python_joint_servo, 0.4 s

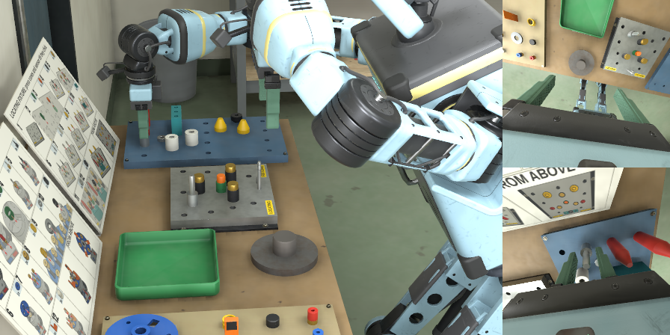R joints 117 33 -89 62 -91 92 -151, 641 -284 41, 1 -1 -100, 1 -100 1, 35. L joints 143 38 -78 106 -59 110 -104, 401 163 281, 0 0 -100, 0 -100 0, 110. Torso joints 417. Base. Camera 541 1476 855, -7 -88 -46, -100 9 0
right.servo_j([2.035, 0.569, -1.548, 1.078, -1.582, 1.606, -2.638])
right.gripper.move(0.035)
left.servo_j([2.499, 0.655, -1.361, 1.843, -1.036, 1.922, -1.813])
left.gripper.move(0.110)
torso.move(0.417)
base.move(0.000, 0.000, 0.000)

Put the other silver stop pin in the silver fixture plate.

right.servo_j([2.001, 0.572, -1.555, 1.081, -1.596, 1.568, -2.638])
